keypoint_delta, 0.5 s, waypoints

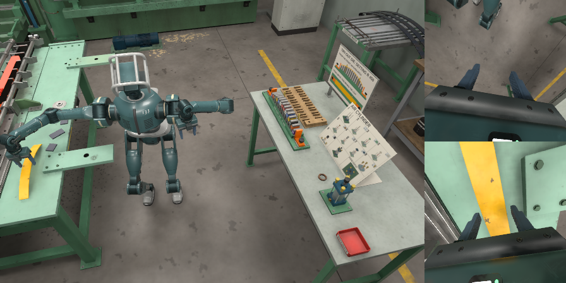R -1102 1318 1056, 2 100 1, 98 -2 21, 66. L -148 1167 1140, 0 100 1, 92 0 39, 66. Base. Camera 2229, -1 73 68, 100 1 0

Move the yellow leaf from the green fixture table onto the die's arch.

R500500500525500505474501494 L500500500 B500500500
